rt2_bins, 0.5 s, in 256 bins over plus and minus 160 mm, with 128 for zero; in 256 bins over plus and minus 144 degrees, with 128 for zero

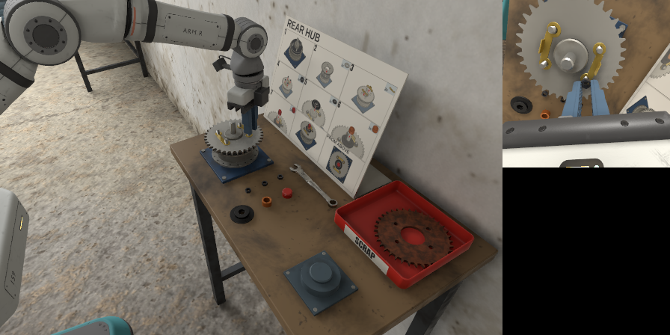R 743 107 106, -1 0 -100, 82 58 0, 12. Base. Camera 498 -594 605, 25 72 -65, 93 -36 -4

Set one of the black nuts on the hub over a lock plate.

0 127 127 122 128 128 119 234 128 128 128
